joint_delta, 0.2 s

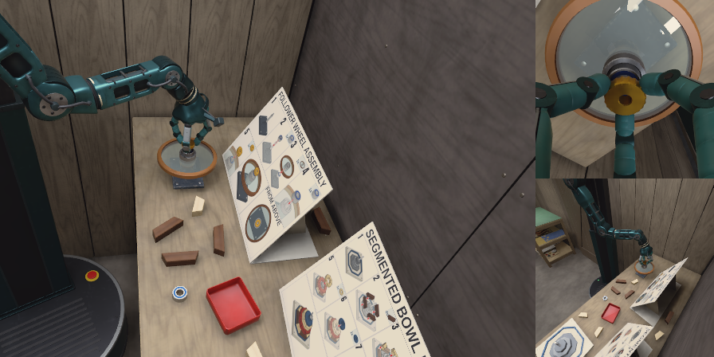R joints -92 19 77 -7 -57 -170, 74 477 122, 0 -1 -100, -11 -99 1, 30, tips 0 -23 152, 20 12 152, -20 12 152. Torso joints 837. Base. Camera 868 11 876, -52 53 -67, 58 80 18

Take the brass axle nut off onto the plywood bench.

R502490555497454503485t500516493i480488489m521487488 B500500500
